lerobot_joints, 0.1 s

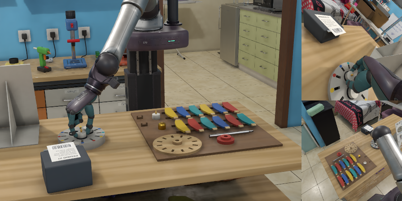R joints 14 73 -21 62 -23 24 74, 645 -350 44, 0 0 -100, 34 -94 0, 14, tips 15 27 124, 15 68 125, 7 45 63, -10 42 56, -22 42 51. Torso joints 829. Base. Camera 1966 -395 561, -93 20 -30, 21 98 -3
{"j1.pos": 14.3, "j2.pos": 73.5, "j3.pos": -20.8, "j4.pos": 62.3, "j5.pos": -23.4, "j6.pos": 23.7, "j7.pos": 73.6, "grip.pos": 14, "thumb_x.pos": 14.6, "thumb_y.pos": 27.5, "thumb_z.pos": 124.1, "index_x.pos": 15.0, "index_y.pos": 67.9, "index_z.pos": 125.0, "middle_x.pos": 6.7, "middle_y.pos": 44.7, "middle_z.pos": 63.2, "ring_x.pos": -10.0, "ring_y.pos": 42.4, "ring_z.pos": 56.0, "little_x.pos": -21.8, "little_y.pos": 41.9, "little_z.pos": 50.7, "t1.pos": 828.7, "forward.pos": 0.0, "left.pos": 0.0, "turn_left.pos": 0.0}

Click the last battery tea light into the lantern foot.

{"j1.pos": 14.3, "j2.pos": 73.4, "j3.pos": -20.7, "j4.pos": 62.2, "j5.pos": -23.3, "j6.pos": 23.8, "j7.pos": 73.5, "grip.pos": 19, "thumb_x.pos": 14.6, "thumb_y.pos": 23.5, "thumb_z.pos": 124.1, "index_x.pos": 15.0, "index_y.pos": 71.9, "index_z.pos": 125.0, "middle_x.pos": 6.7, "middle_y.pos": 44.7, "middle_z.pos": 63.1, "ring_x.pos": -10.1, "ring_y.pos": 42.6, "ring_z.pos": 55.8, "little_x.pos": -21.4, "little_y.pos": 41.9, "little_z.pos": 50.6, "t1.pos": 828.7, "forward.pos": -0.2, "left.pos": 0.2, "turn_left.pos": 0.0}
